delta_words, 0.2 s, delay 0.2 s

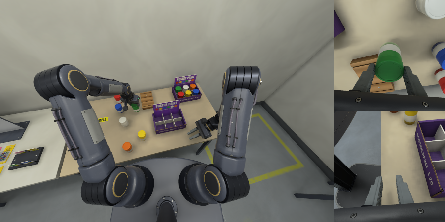R 153 690 282, -73 66 -18, -24 0 97, 24. L -241 653 514, 3 96 26, -99 0 12, 51. Base. Head -1 55. Camera 788, 0 82 57, 100 0 0

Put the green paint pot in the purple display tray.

R right 0 L right 101 up 23 near 68 ccw 13 close 10 B500500500
